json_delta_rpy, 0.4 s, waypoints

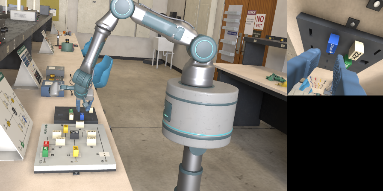R 588 -195 83, 6 -62 -78, 99 10 0, 30. Base. Camera 498 1468 597, -14 -96 -24, -99 12 9

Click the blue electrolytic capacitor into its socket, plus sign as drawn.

{"arm": {"position": {"x": -5.4, "y": 0.7, "z": -34.2}, "rotation": {"roll": -0.4, "pitch": -0.2, "yaw": 0.0}}, "base": {"forward": 0.0, "left": 0.2, "turn_left": 0.0}}
